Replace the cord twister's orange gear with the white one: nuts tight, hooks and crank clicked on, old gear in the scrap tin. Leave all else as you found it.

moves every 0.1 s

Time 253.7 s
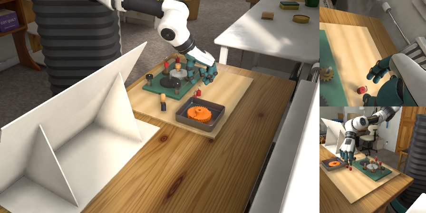C534 R535623468500600500598500517028t515525624i524568626m506569625r490540566l478539559e446552502

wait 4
R499498502
hold
hold
hold
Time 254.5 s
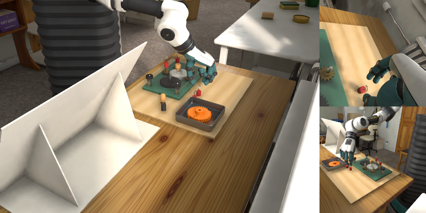C534 R534623468500600500598500517028t515525624i524568626m506569625r490540566l478539559e445552502

R500510501
R501522500
R501526501
R500519501
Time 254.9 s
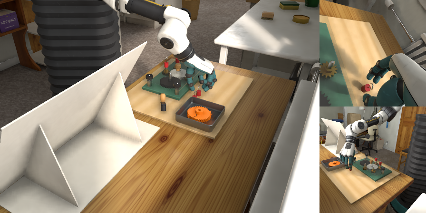C534 R535630468500600500598500517028t515525624i524568626m506569625r490540566l478539559e452551506

R499509502
hold
hold
hold
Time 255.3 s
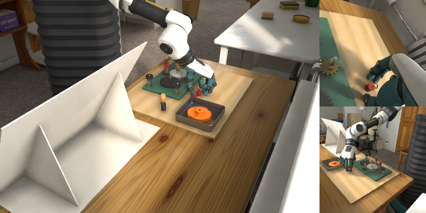C534 R535633468500600500598500518028t515525624i524568626m506569625r490540566l478539559e455551507

hold
hold
Rt500505501i500494500m500494500
Rt500511501m500489500
Rt500510500i499493500m500490500
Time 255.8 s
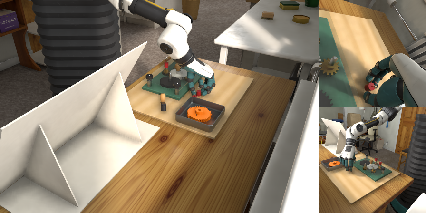C534 R535633468500600500598500517015t515532625i524563626m506561626r490540566l478539559e455551507

Ri499494500
Rt501504499i499496499m500498499
Rt501509497i499494498m500497498r500500498l501500499
Rt502515495i499493497m500494497r500500497l501500497
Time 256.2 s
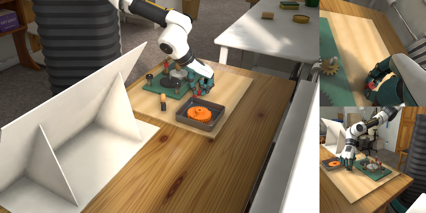C534 R535633468500600500598500517008t515536624i523559626m506558625r490540565l479539559e455551507

Rt501515494i499492497r500500497
Rm500493497r500500497l501500497
R499489501t501514495r500500497
R499479501500499500500r500500497l500500498
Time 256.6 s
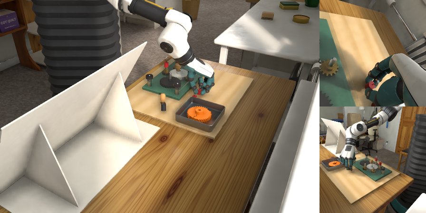C534 R535631468500600500598500517007t515537624i524559625m507558625r490540561l479539555e454551507

R498465502500497499500r500500497l500500498
R497457506500496500500
R496463522500495500500r500501497l500501498
R495475539501494500500
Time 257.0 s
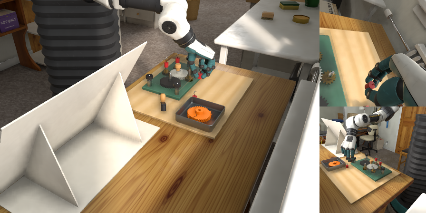C534 R534617473500600499597500523007t515537624i524559625m507558625r490540558l479540553e443552501

R493490552501494500500
R494496555501494500500r499501499l500501499
R494499556501495500500
R495499553500495500500
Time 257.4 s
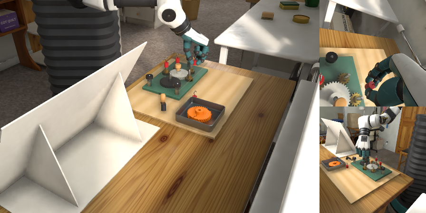C534 R532616494500600500595500531007t515537624i524559625m507558625r490541557l478541552e433558504

R495503542500496500500r500502499l500501499
R497507528500497500500
R498506513
R499502506
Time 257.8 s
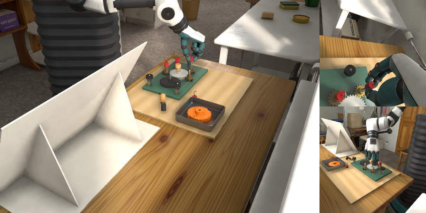C534 R531618504501600500594500534007t515537624i524559625m507558625r490543556l478542551e430563510

hold
hold
R500500499
R500501498
R500502498
